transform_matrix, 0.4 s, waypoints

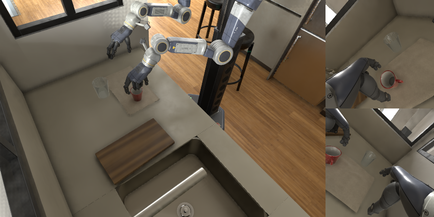R 560 -140 1073, 21 3 -98, 97 14 21, 96, tips 15 -12 123, 23 106 124, 6 106 125, -10 40 66, -21 40 60. L 597 92 1047, 0 0 -100, -100 5 0, 83, tips 16 2 125, 24 -96 126, 6 -96 126, -10 -40 66, -22 -39 59. Camera 911 728 1795, -36 -49 -79, -82 57 2
right matrix: -0.139 0.968 0.209 0.560 0.990 0.137 0.027 -0.140 -0.003 0.211 -0.977 1.073; gripper: 0.096; thumb: 0.015 -0.012 0.123; index: 0.023 0.106 0.124; middle: 0.006 0.106 0.125; ring: -0.010 0.040 0.066; little: -0.021 0.040 0.060
left matrix: -0.050 -0.999 0.002 0.597 -0.999 0.050 0.002 0.092 -0.002 -0.002 -1.000 1.047; gripper: 0.083; thumb: 0.016 0.002 0.125; index: 0.024 -0.096 0.126; middle: 0.006 -0.096 0.126; ring: -0.010 -0.040 0.066; little: -0.022 -0.039 0.059

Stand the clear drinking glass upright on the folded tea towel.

right matrix: -0.198 0.960 0.199 0.646 0.980 0.193 0.042 -0.087 0.002 0.203 -0.979 1.089; thumb: 0.015 -0.013 0.123; little: -0.021 0.040 0.059
left matrix: -0.015 -0.998 0.060 0.545 -1.000 0.015 0.001 0.193 -0.002 -0.060 -0.998 1.092; gripper: 0.084; thumb: 0.015 0.002 0.125; little: -0.022 -0.040 0.059
